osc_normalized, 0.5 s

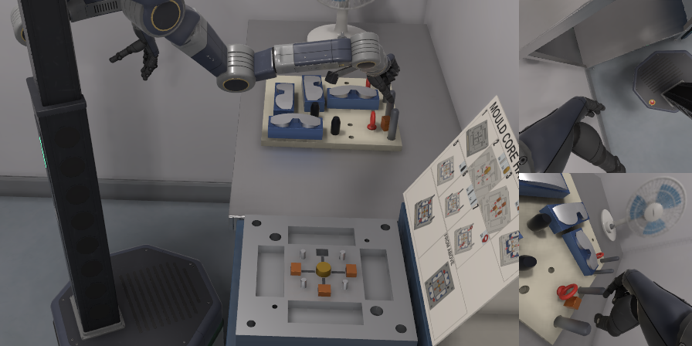R 667 -220 127, 49 -18 -85, 35 94 0, 19, tips 15 23 124, 15 70 125, 6 44 75, -10 40 66, -22 39 60. L 116 258 63, -67 14 -73, -75 -9 66, 96, tips 15 12 123, 21 -106 124, 4 -106 125, -13 -107 122, -28 -104 102. Base. Camera -244 -1524 1087, 31 72 -62, 92 -39 1

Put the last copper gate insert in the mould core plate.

[0.018, 0.006, -0.144, 0.000, 0.004, -0.061, 0.62, 0.000, 0.000, 0.000, 0.000, 0.000, 0.000, 0.000, 0.000, 0.000, 0.000, 0.000, 0.000, 0.000, 0.000, 0.000, 0.000, 0.000, 0.000, 0.000, 0.000, 0.000, -1.00, 0.000, 0.000, 0.000, 0.000, 0.000, 0.000, 0.000, 0.000, 0.000, 0.000, 0.000, 0.000, 0.000, 0.000, 0.000, 0.000, 0.000, 0.000]
